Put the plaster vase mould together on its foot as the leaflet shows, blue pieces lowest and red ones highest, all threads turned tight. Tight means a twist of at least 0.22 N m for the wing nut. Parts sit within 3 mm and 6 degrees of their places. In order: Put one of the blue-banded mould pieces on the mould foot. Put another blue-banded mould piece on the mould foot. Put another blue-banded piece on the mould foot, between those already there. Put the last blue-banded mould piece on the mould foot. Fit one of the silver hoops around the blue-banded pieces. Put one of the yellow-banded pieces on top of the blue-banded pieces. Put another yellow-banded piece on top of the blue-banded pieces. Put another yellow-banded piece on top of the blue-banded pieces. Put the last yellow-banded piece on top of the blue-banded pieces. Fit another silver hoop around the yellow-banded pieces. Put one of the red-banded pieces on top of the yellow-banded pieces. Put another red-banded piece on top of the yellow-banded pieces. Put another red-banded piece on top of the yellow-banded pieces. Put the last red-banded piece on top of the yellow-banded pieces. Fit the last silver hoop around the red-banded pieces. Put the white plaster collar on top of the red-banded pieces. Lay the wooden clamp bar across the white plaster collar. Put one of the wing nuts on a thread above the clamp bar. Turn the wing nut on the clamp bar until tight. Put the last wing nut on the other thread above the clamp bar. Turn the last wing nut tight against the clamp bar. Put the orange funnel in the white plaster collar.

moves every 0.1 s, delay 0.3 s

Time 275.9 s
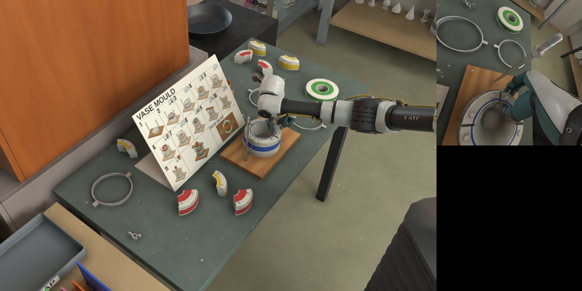C546 R555769529478597491583524550024t515527624i524566625m506566625r490543556l478542551e610704471

Rt501514496i499492498m500494498
Rt500505499i500497499m500498499
Rt500499500i500501500m500501500
Rt500497500i500503500m500503500
Rt500495500i500505500m500505500
Rt500495500i500506500m500506500r500498503l501498502
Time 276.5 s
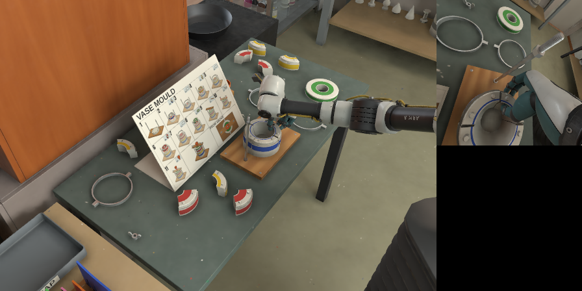C546 R555770529478597491583524550026t515526624i524567625m506567625r490543556l478542551e609704470

Rr500499503l500499503
Rt500499500m500502500r500498507l500499504
Ri499500500r500500504l500499503
Rt500500501r500500504l501497504
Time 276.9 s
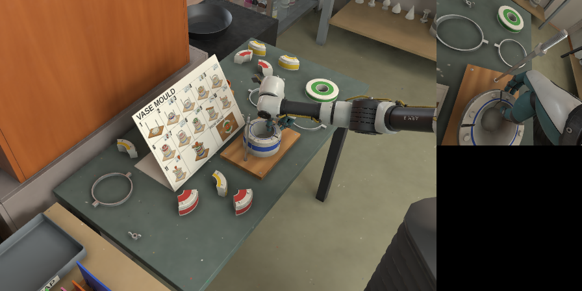C546 R555770529478597491583524550036t515521624i524572625m506572625r490542558l478541552e609704470

Rr500500502l501498503
Rr500500502l501499503
Rr500500502
Rr500500502
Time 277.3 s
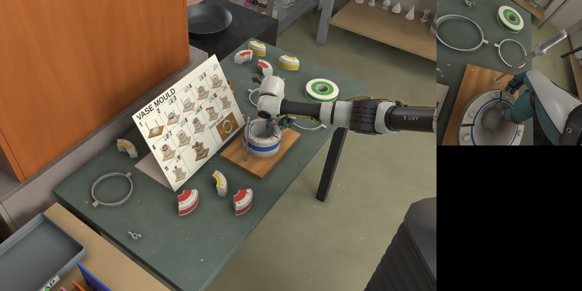C546 R555770529478597491583524550038t515520624i523573625m506573625r490541563l479538557e609704470

Rr500499501l500501501
Rr500499501
R501497499
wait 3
R501488498
R501478498t500494500i500506500m500505500
R501468498t500483500i500518500m500517500
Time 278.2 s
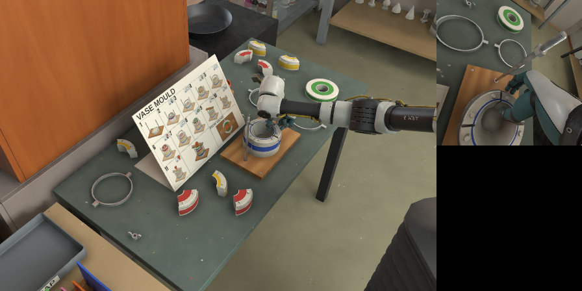C546 R555770529478597491583524550038t515520625i523573625m506573625r490540566l479539560e609704470

R500464495500499500500t500476500i500524500m500524500
R497464489501495500500
R493467481502491499500
R487470474503483500500
